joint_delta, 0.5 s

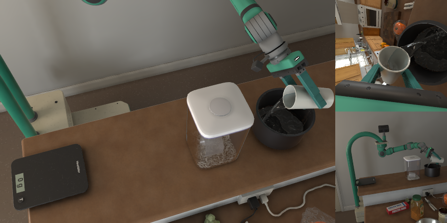R joints 17 102 85 76 115 50 61, 575 -747 162, 39 -75 -54, -3 57 -82, 67. Camera -8 -1183 1011, 16 53 -83, 96 -30 0

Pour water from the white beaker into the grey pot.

R496503507511515488519490
